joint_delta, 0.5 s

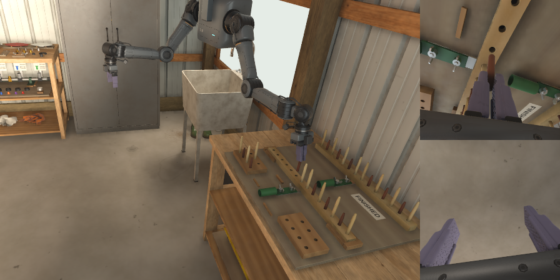R joints 33 -2 14 70 -38 -105 26, 595 -266 171, 0 0 -100, 0 100 0, 94. L joints 7 30 81 67 29 -83 -25, 90 852 142, 2 26 -97, -100 6 0, 10. Torso joints 607. Base. Camera 1108 1557 870, -50 -70 -50, -84 54 9

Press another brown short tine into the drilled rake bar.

L508499508478491526501490 B500500500
